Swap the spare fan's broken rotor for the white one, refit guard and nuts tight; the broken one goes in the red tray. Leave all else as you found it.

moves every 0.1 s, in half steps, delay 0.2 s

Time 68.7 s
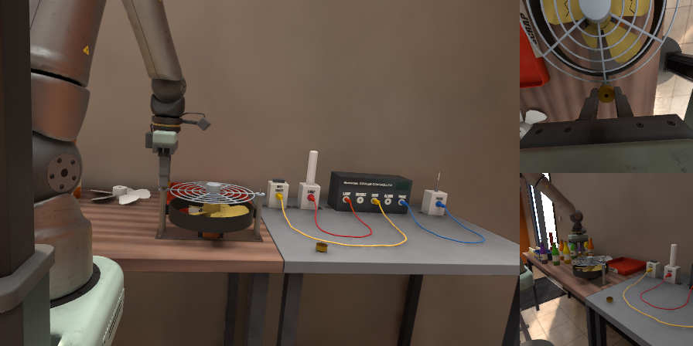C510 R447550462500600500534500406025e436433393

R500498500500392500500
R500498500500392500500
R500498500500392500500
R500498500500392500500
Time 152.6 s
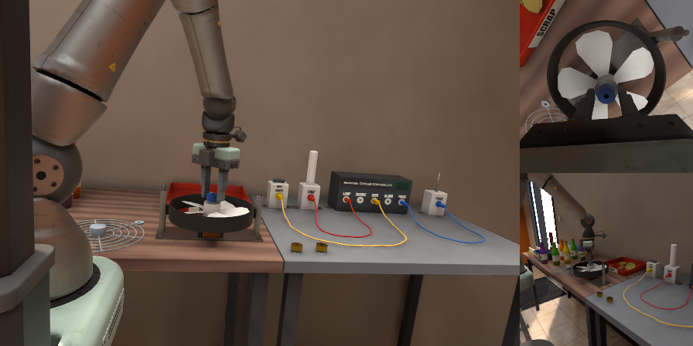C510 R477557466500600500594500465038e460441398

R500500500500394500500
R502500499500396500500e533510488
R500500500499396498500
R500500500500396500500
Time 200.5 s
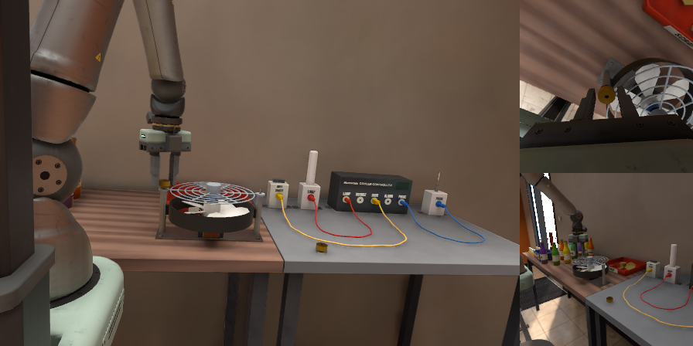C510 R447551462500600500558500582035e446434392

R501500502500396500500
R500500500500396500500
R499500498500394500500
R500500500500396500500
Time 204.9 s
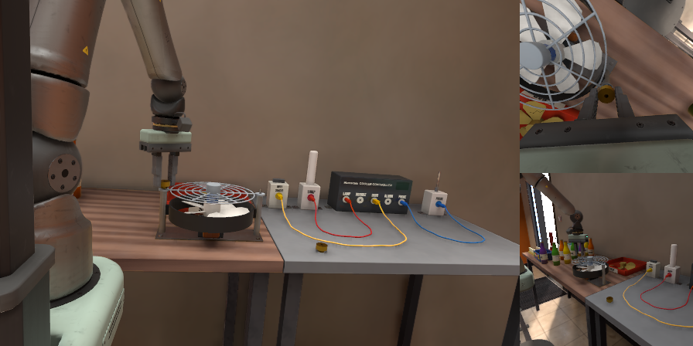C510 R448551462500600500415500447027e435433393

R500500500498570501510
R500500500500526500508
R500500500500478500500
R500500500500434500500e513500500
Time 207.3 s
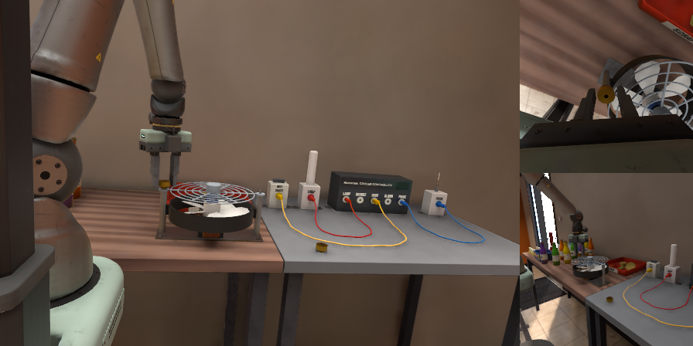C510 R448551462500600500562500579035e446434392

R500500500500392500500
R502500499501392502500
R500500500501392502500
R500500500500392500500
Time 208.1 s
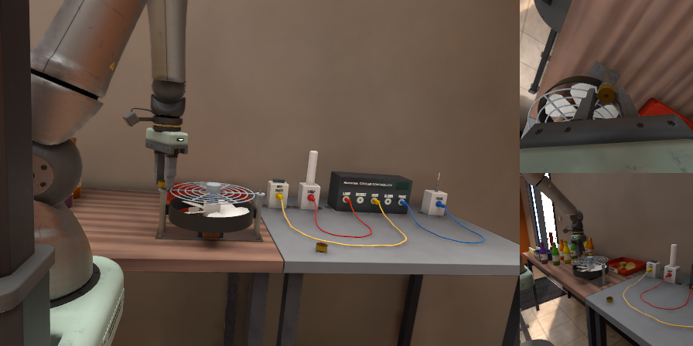C510 R447551462500600500416500554035e459438390

R500500500500428500500
R500500500501460502500
R500500500
hold
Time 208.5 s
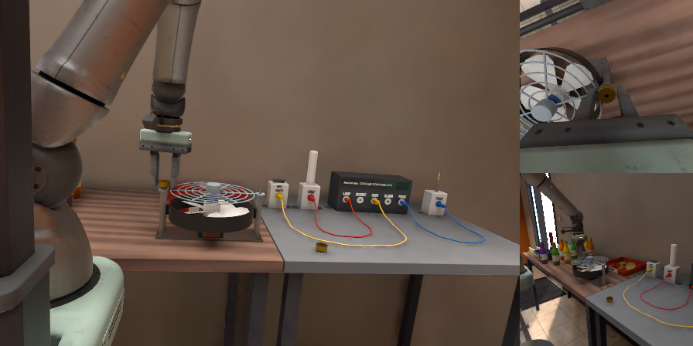C510 R448551462500600500400500504035e465440390

hold
R500500500499516498465
R500500500499538498500
R498500501500568500500
R500500500500594500500
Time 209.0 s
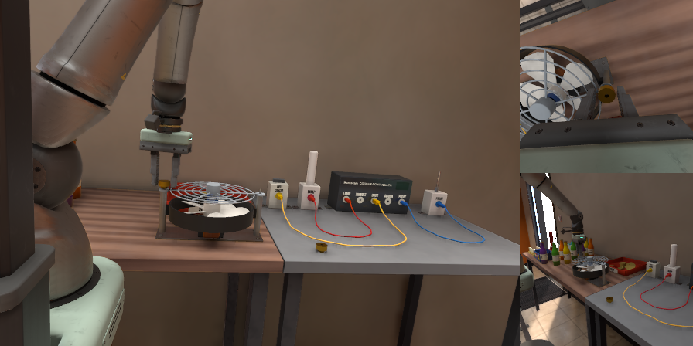C510 R448551462500600500400500507035e465440390

R500500500500606500500
R500500500500608500500
R500500500499606498500
R498500501499606498500
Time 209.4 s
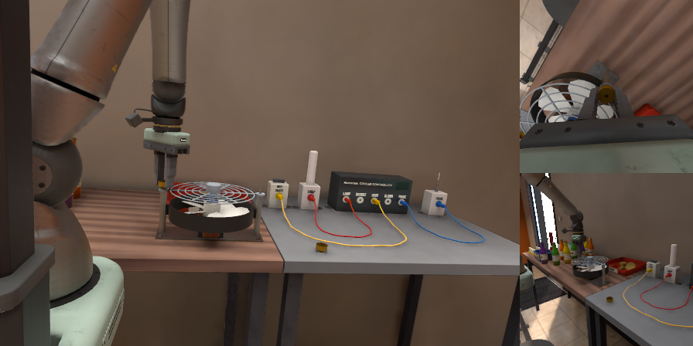C510 R448551462499600500433500574026e455436391

R498500501499608498500
R498500501499608498500
R498500501500606500500
R498500501500606500500
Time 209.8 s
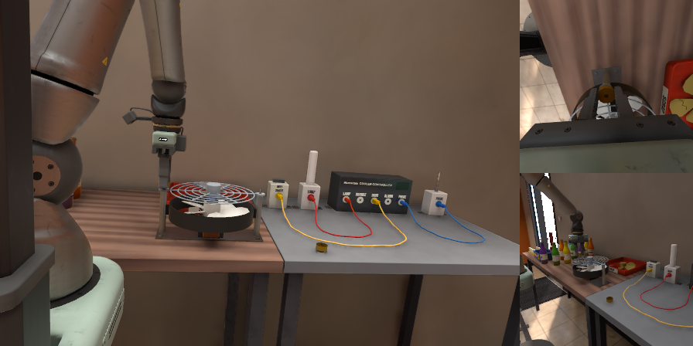C510 R448551462500600500500500600026e450435391

R498500501500608500500e490498503
R498500501500608500500
R498500501500606500500
R498500501500608500500
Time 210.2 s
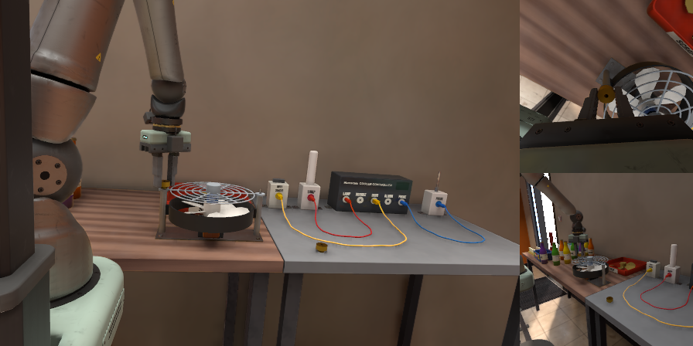C510 R448551462500600500580500559026e445434392

R498500501500608500500
R498500501500608500500
R500500503500608500500
R500500503500606500500
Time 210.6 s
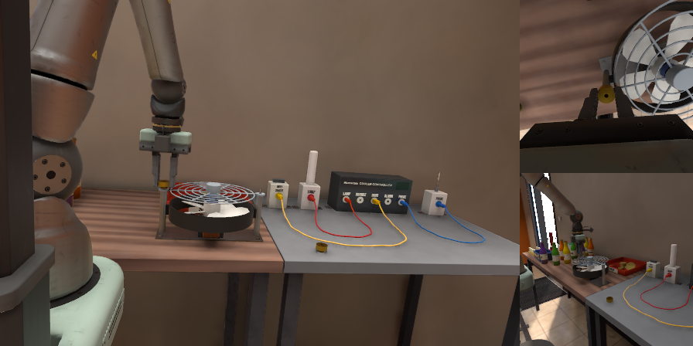C510 R447551462500600500600500491026e442434392

R500500503500606500500
R498500501500608500500
R500500500500608500500
R500500500500606500500e497500502
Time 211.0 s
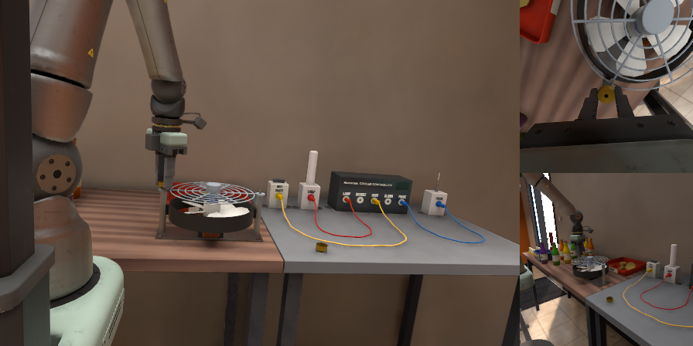C510 R447551462500600500552500414026e438434393

R500500500500608500500
R500500500500608500500
R500500500500608500500
R500500500500608500500
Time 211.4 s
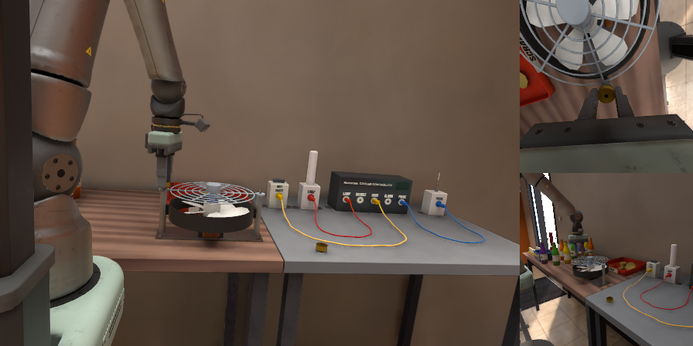C510 R447551462500600500471500404026e437433394

R500500500500606500500
R500500500500604500500
R500500500500592500500
R500500500500570500510
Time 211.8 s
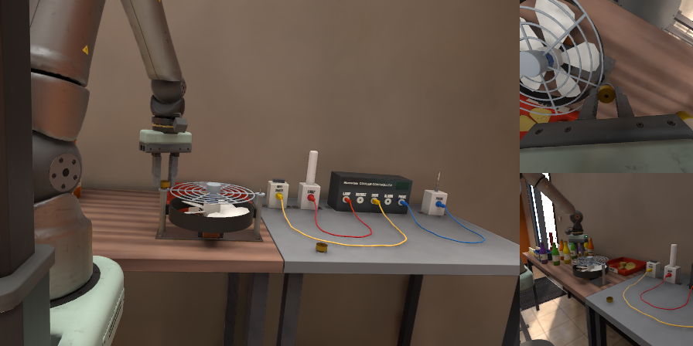C510 R447551462500600500410500456026e435433394

R500500500500526500509
R500500500500478500500
R500500500500434500500
R500500500500404500500e513502498
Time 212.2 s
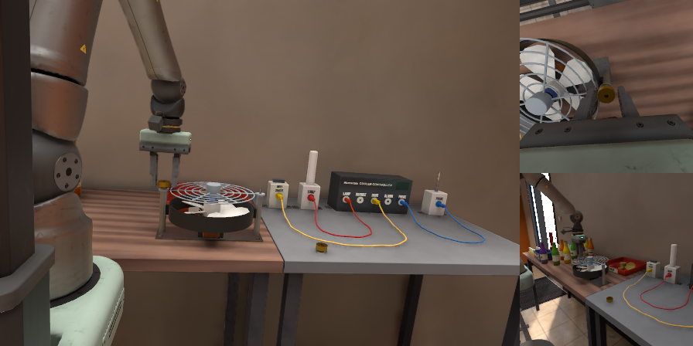C510 R447551462500600500400500490035e434433394

R500500500500394500500
R500500500500394500500
R498500501500394500500
R500500500498392501500
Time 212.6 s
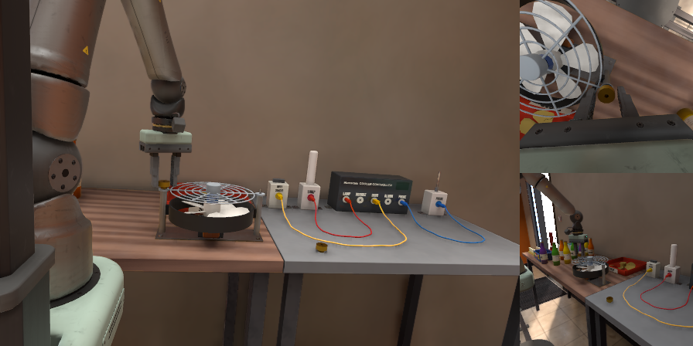C510 R448551462500600500424500435035e436433394

R500500500500392500500
R500500500500392500500
R500500500500392500500
R501500502500392500500e516502498
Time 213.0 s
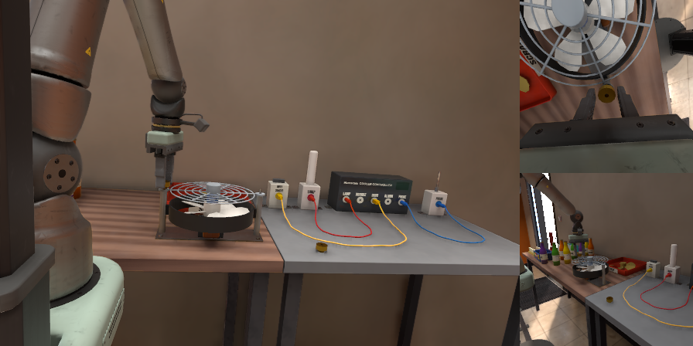C510 R447551462500600500508500400035e438434393

R500500500500392500500
R502500499500392500500
R500500500500394500500
R500500500500394500500
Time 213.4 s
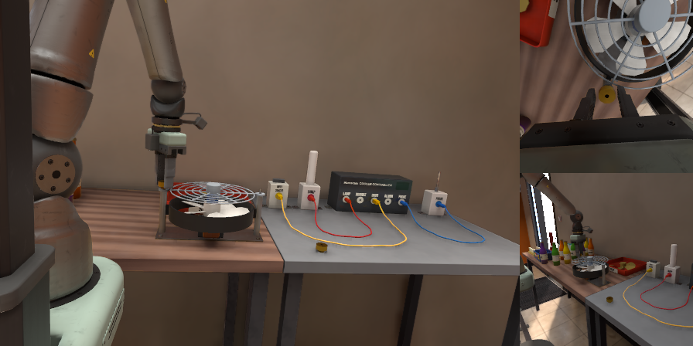C510 R447551462500600500579500439035e441434393

R500500500500392500500
R500500500500392500500
R500500500500392500500e520502497
R500500500500394500500
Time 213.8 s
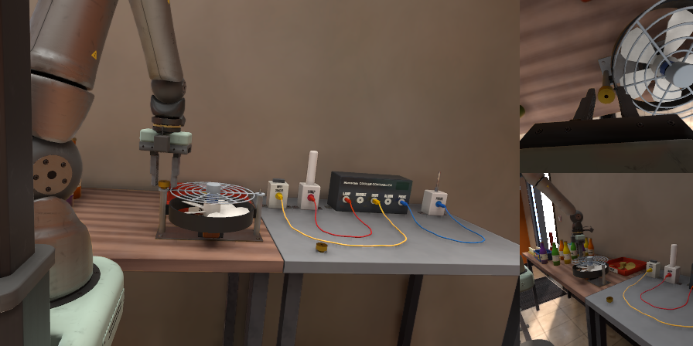C510 R447551462500600500598500517035e443434392

R502500499500394500500
R500500500500392500500
R499500498500392500500
R500500500500392500500
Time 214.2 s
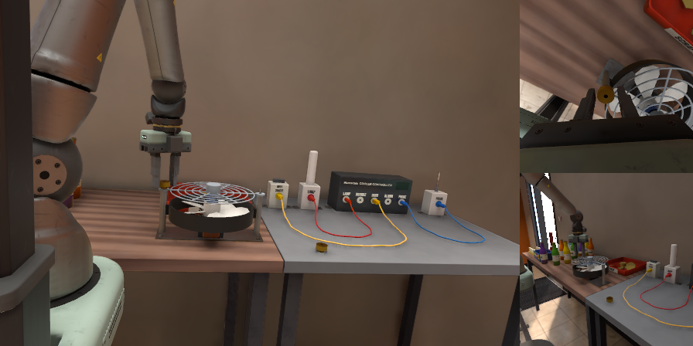C510 R448551462500600500562500578035e446434392

R500500500500392500500e528506497
R500500500500392500500
R500500500500394500500
R500500500500392500500
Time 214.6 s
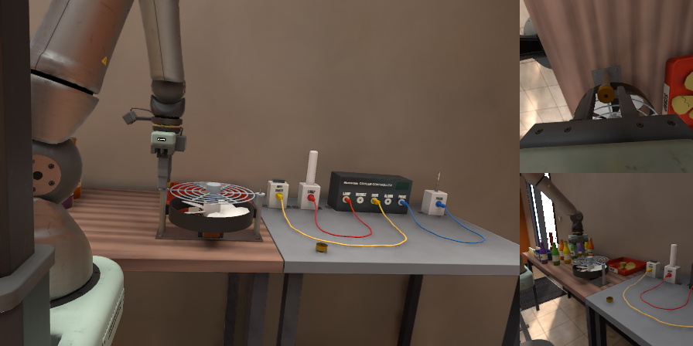C510 R448551462500600500473500596035e453436391

R500500500500392500500
R500500500500396500500e545516496
R500500500500410500500
R502500499500428500500
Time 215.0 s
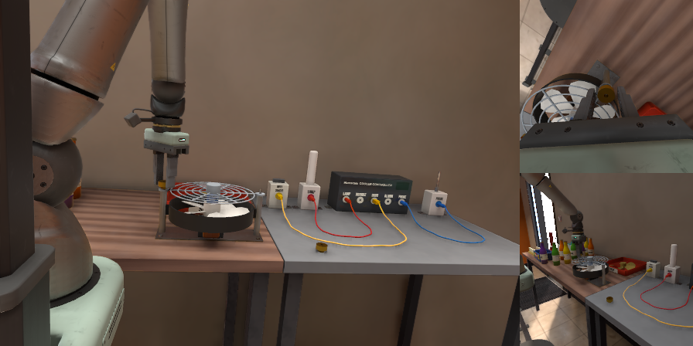C510 R447551462500600500411500545035e461438390

R498500501500458500500
hold
hold
hold
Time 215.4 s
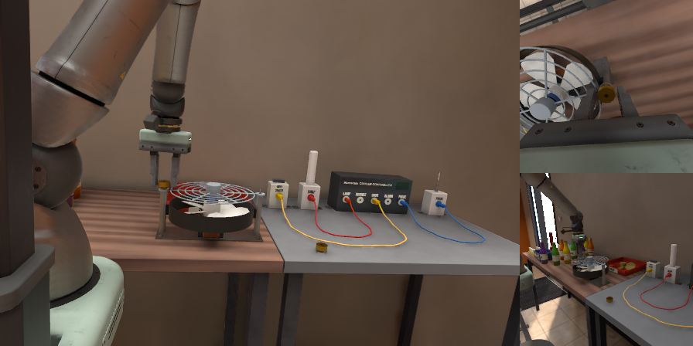C510 R447551462500600500400500503035e465440390

R500500497500516500465
R500500497500538500500
R500500500500568500500
R500500500500592500500
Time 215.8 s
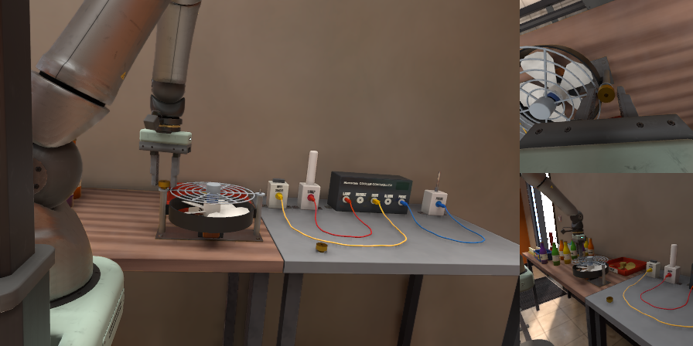C510 R447551462500600500400500507025e464440390

R500500500500602500500
R500500500500606500500
R500500500500606500500
R500500500500606500500
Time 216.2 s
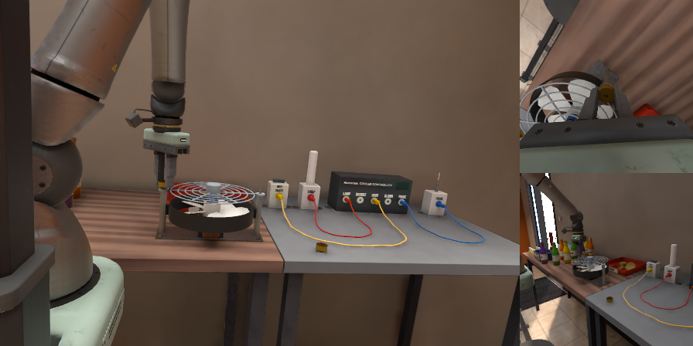C510 R448551462500600500432500573025e455436391

R500500500500606500500
R500500500500606500500
R500500500500604500500
R500500500500604500500
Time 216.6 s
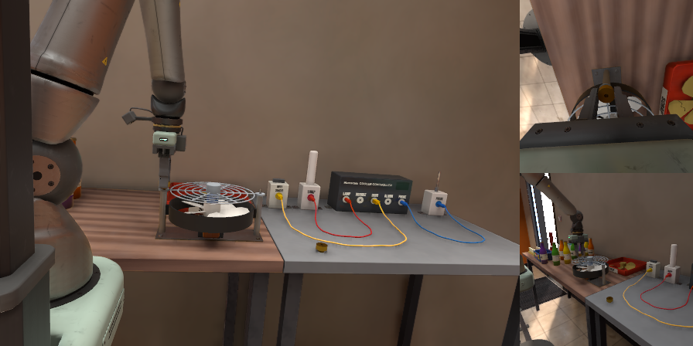C510 R448551462500600500507500600025e448435392

R500500500500606500500
R500500500500606500500
R500500500500604500500
R500500500500604500500e494500502
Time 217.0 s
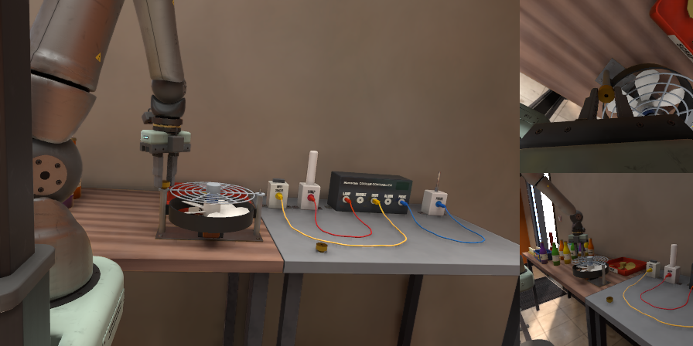C510 R448551462500600500577500563025e444434392

R500500500500606500500
R500500500500606500500
R500500500498606501500
R500500500498606501500
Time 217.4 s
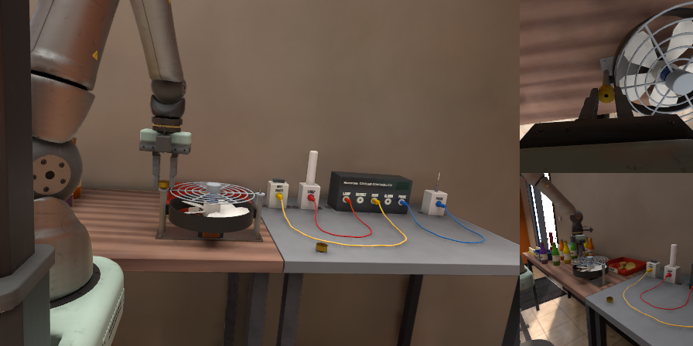C510 R447551462500600500599500487025e442434392

R500500500500606500500
R500500500500604500500
R500500500500604500500
R500500500500606500500
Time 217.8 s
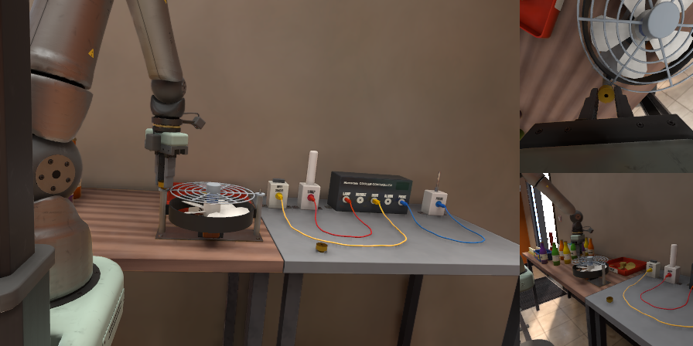C510 R447551462500600500558500419025e439434393

R500500500500606500500
R500500500500606500500
R500500500500606500500
R500500500500604500500
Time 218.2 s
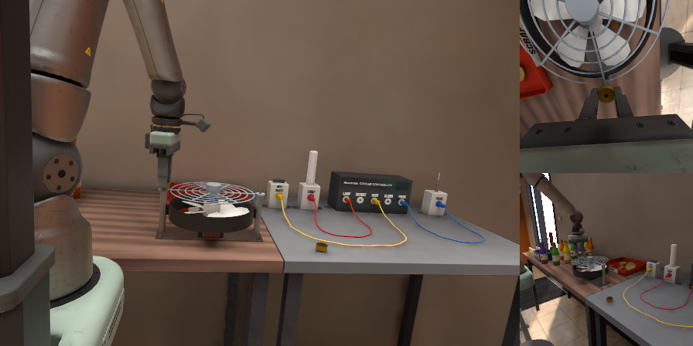C510 R447551462500600500481500402025e436433393

R500500500498604501500e498500501
R500500500498602501500
R500500500500590500500
R500500500500570500510
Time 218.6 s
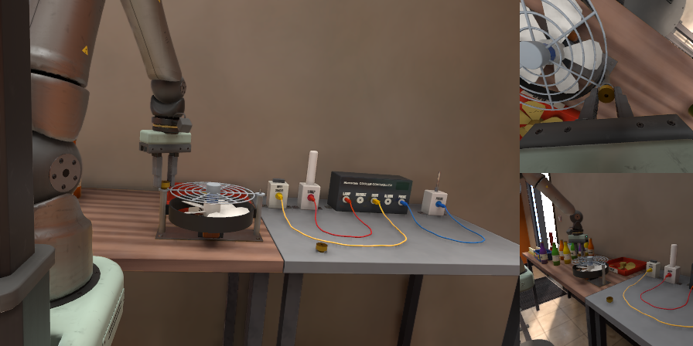C510 R447551462500600500416500446025e435434394

R500500500500528500500
R500500500500482500500
R500500500500442500500
R500500500500414500500
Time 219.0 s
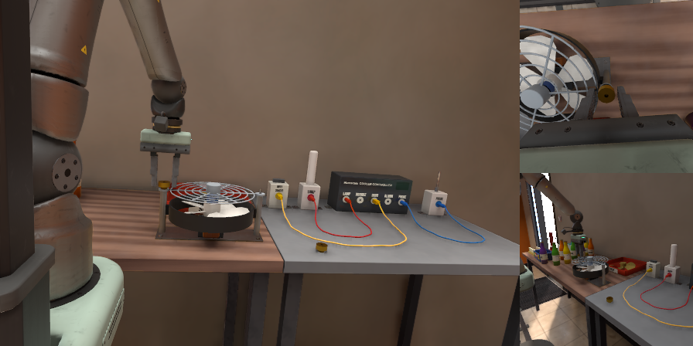C510 R447551462500600500402500478035e435434394

R500500500500402500500
R500500500500400500500
R500500500500402500500
R500500500500402500500
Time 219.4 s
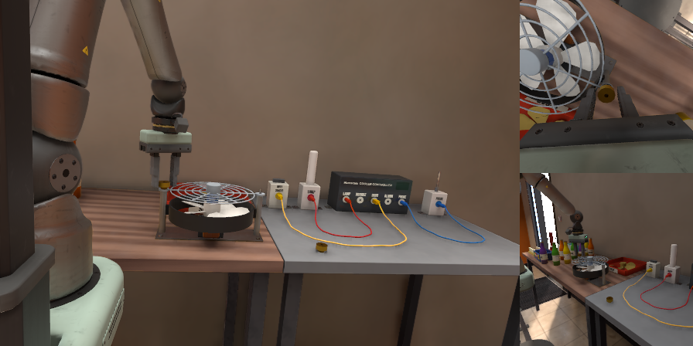C510 R447551462500600500436500423035e436434394

R500500500500400500500e516500498
R500502500500400500500
R502502499500402500500
R500500500500404500500
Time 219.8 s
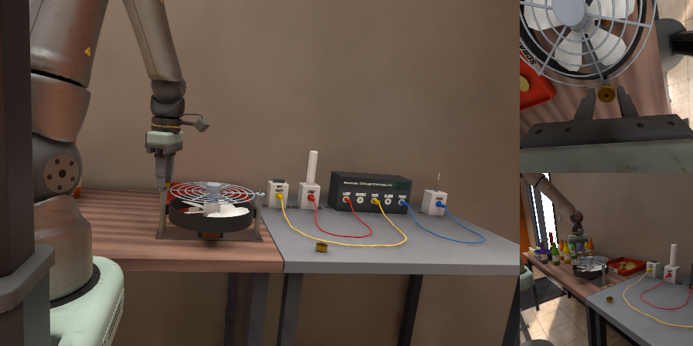C510 R447551462500600500507500400035e439434393

R500498500500416500500
R500500500500434500500
R500500500500462500500
hold
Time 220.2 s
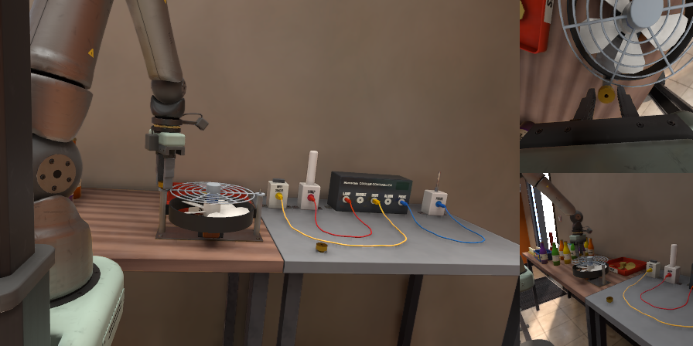C510 R448551462500600500564500423035e440434393

hold
R500500500500502500465
hold
hold
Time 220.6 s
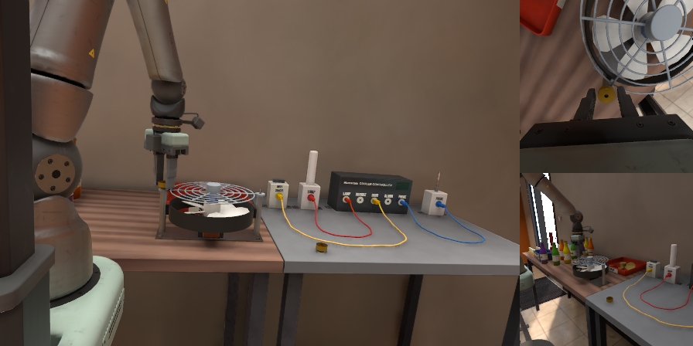C510 R448551462500600500576500435035e440434393

hold
R500500500500506500500
R500500500500536500500
R500500500500568500500
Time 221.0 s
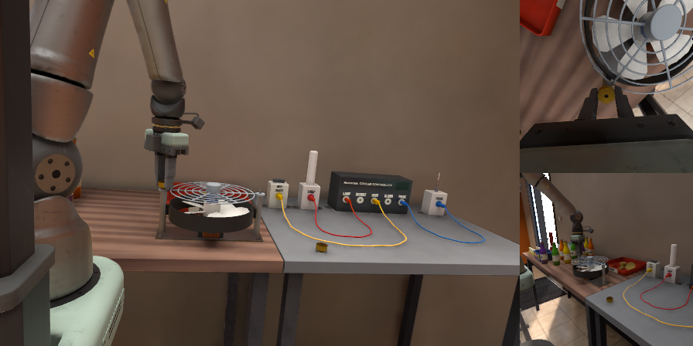C510 R448551462500600500575500434026e440434393

R500500500500574500500
R500500500500566500500
R500500500500566500500
R500500500500574500500
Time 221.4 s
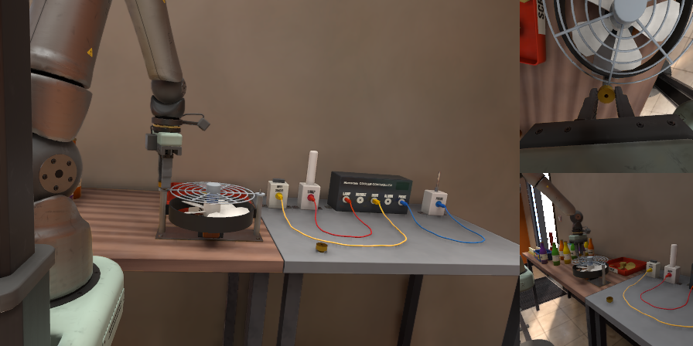C510 R448551462500600500533500406026e438434393

R500500500500580500500
R500500500500582500500
R500500500500582500500
R500500500500576500500
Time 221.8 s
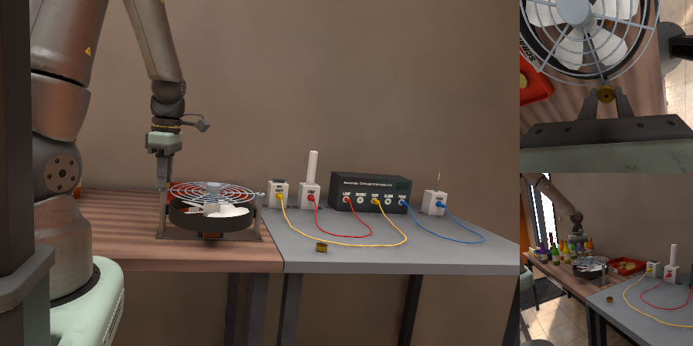C510 R447551462500600500477500403027e437434394

R500500500500546500500
R500500500500516500500
hold
hold
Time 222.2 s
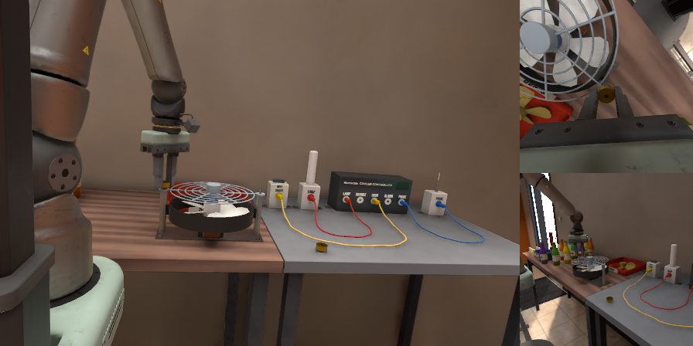C510 R448551462500600500444500417026e436433394

R500500500500520500500
R500500500500542500500e504500499
R498500501500550500500
R500500500500552500500
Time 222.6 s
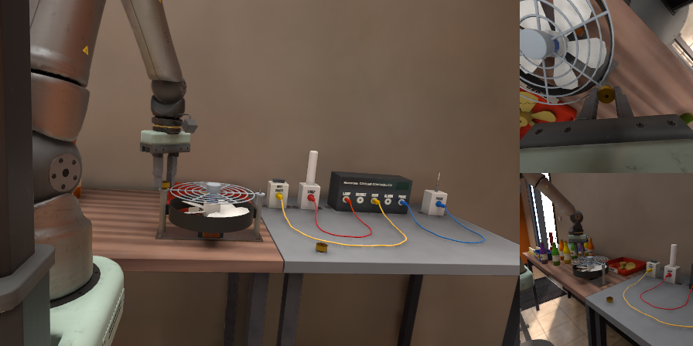C510 R447551462500600500433500426025e436433394

R500500500500534500500
hold
hold
R500500500500504500515
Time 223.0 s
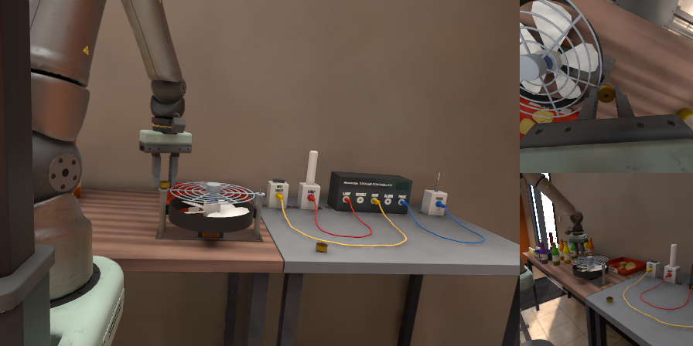C510 R447551462500600500418500443026e436433394

hold
hold
hold
R502496499500498500500
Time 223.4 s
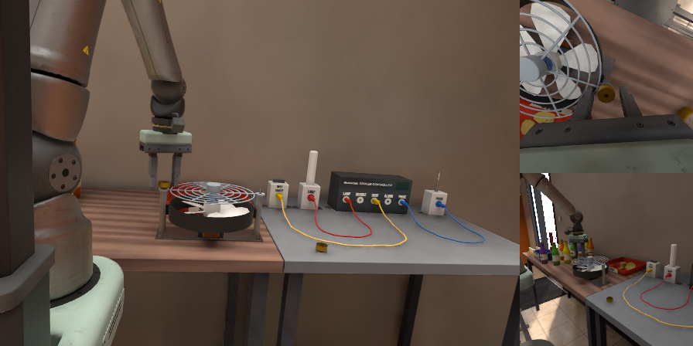C510 R447551462500600500417500445041e436433394

R506482498500490500500
R517466500500478500500
R550464497500460500500
R585470494500446500500
R603484491500444500500
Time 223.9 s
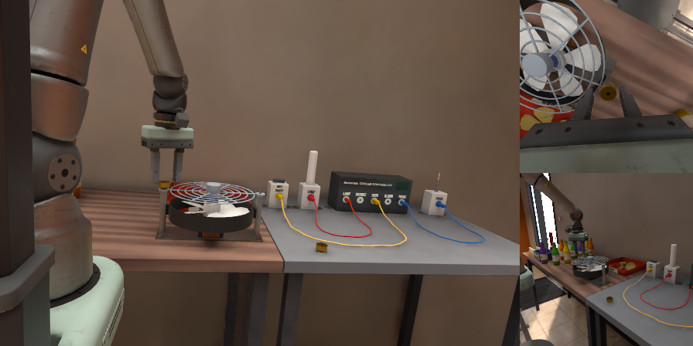C510 R449547461500600500422500438041e435433391

R608494491500444500500
R611500492500444500500
R613500491500446500500
R611500492499446498500
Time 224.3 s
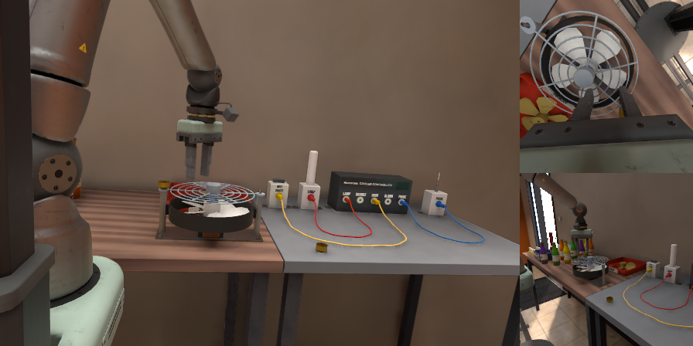C510 R474543460499600500459500409041e443434392

R611502492499444498500
R611502492500446500500e560522510
R613500491502446499500
R610500490502446499500
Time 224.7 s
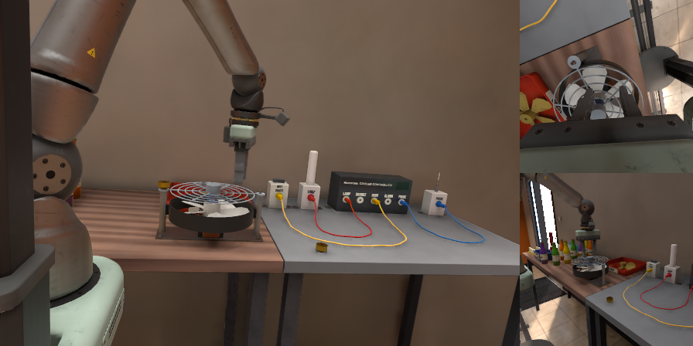C510 R499543458499600499500499400041e455438396

R610502493500444500500
R611506492500444500500
R608514491502442499500
R594542492502434499500
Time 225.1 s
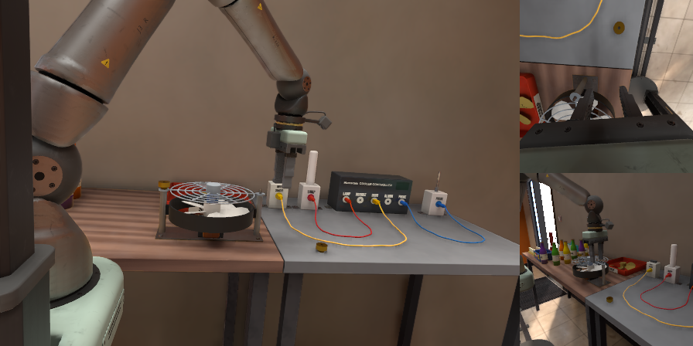C510 R524543456499600500541500409041e470445398

R575570494499430498500
R548588497499434498500e565550504
R522592499502444499500
R507576500502464499500
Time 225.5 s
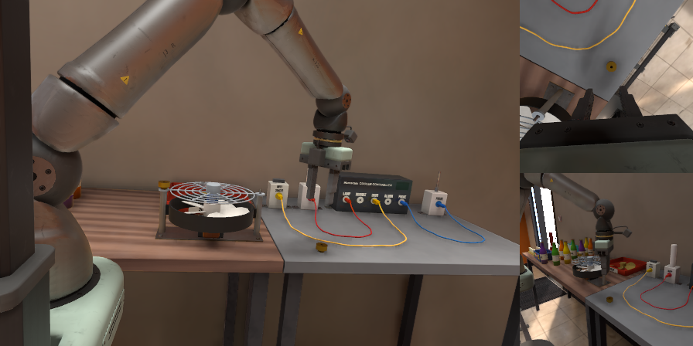C510 R543555454499600499580500440041e486457400

R501550502500486500500
R498524501
hold
hold
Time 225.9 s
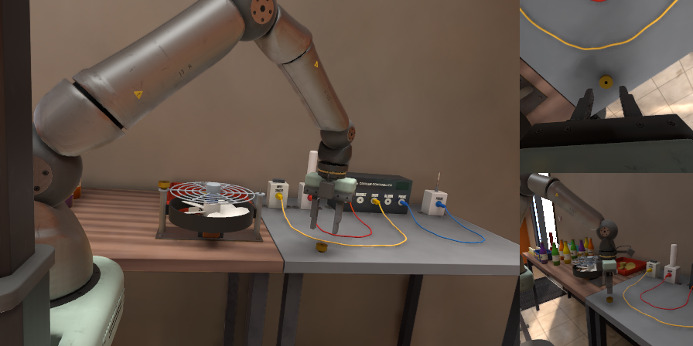C510 R545569454499600500591501460041e491462401

hold
R500516503
R500532503
R501538502502498499500
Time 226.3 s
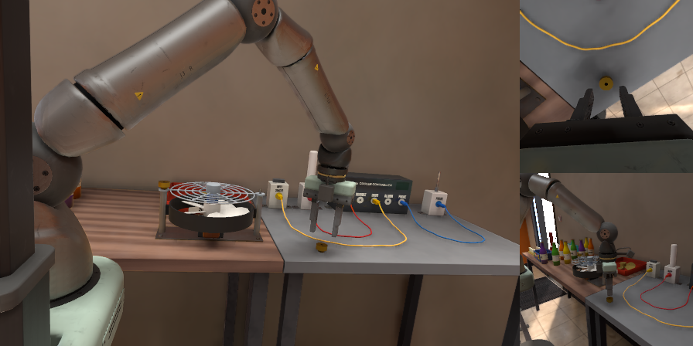C510 R545570454499600500591500459041e491462401

R500532500
R500524500
R500518500
R502510499
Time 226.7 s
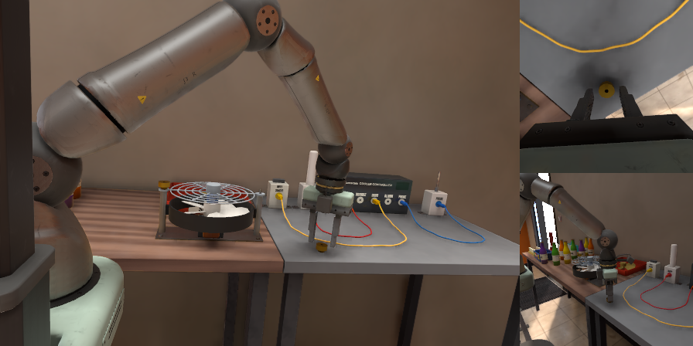C510 R545577455500600501592500460041e493466403

R500506500
hold
hold
R502500499500500500460
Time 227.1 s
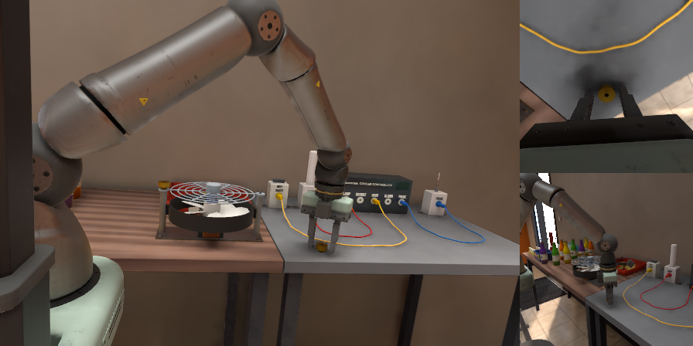C510 R545580455500600501592500460041e494466403

R502500499500500500460
R500500500500500500470
hold
hold
